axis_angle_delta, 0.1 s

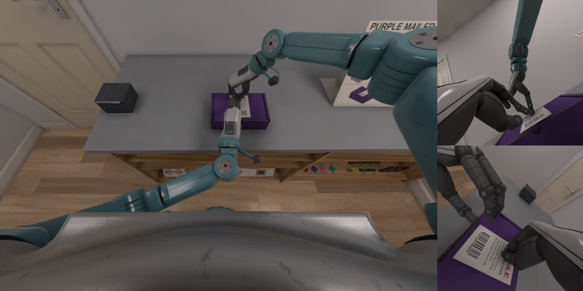R 593 -80 837, -1 -10 -99, 17 98 -10, 0, tips 12 44 122, 21 45 123, 3 47 123. L 500 -61 870, 84 -15 -53, -54 -7 -84, 26, tips 15 -26 124, 21 -67 125, 4 -67 125. Base. Head 0 63. Camera 155 0 1279, 45 0 -89, 0 -100 0

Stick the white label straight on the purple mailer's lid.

right position: -0.5 -0.3 -1.0; rotation: -0.51 0.83 0.24 0.5; thumb: 0.6 2.5 -1.3; index: -0.3 -1.4 -0.7; middle: 0.1 -0.7 -0.4
left position: 0.7 3.6 1.3; rotation: -0.28 0.63 0.73 0.1; gripper: 2.7; thumb: 0.0 0.0 0.0; index: 0.0 0.0 0.0; middle: 0.0 -0.1 0.0
base: 0.0 0.0 0.0
